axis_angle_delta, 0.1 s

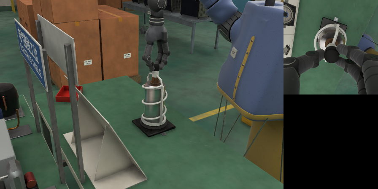R 547 3 309, 0 1 -100, -81 -59 0, 21, tips 0 -23 176, 15 21 177, -15 20 177. Camera 807 1102 720, -16 -88 -44, -98 17 1

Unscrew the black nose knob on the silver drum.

position: -0.2 0.0 0.2; rotation: 0.00 -0.02 1.00 25.0; gripper: 0.6; thumb: 0.0 2.8 -1.3; index: 0.0 -2.1 -0.9; middle: 0.0 -2.1 -0.9
